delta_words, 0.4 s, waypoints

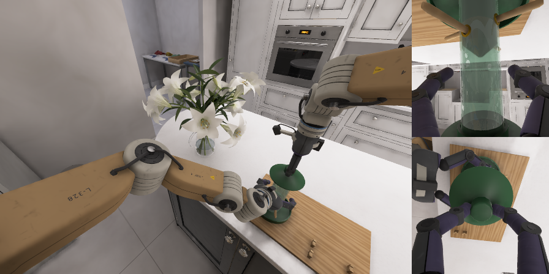R 270 380 326, 0 100 0, 59 0 81, 24, tips 0 -19 145, 0 22 146. L 267 499 322, 68 53 51, -60 0 80, 78, tips 0 48 147, 0 -47 147. Base. Camera 624, 0 61 79, 100 0 0

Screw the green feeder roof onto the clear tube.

R down 1 tipaway 0 close 15t500527487i500461479 L right 1 down 1 away 1 tipaway 0 close 1t500500500i500500500 B500500500
